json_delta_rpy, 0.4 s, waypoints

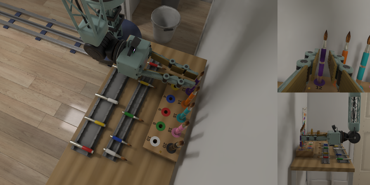R 577 651 933, 2 100 -6, 100 -2 0, 24. Camera 882 595 1427, -36 -15 -92, -37 93 -1

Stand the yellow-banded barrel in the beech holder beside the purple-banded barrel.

{"arm": {"position": {"x": 23.3, "y": -61.1, "z": 12.2}, "rotation": {"roll": -26.8, "pitch": 0.9, "yaw": 0.0}}}
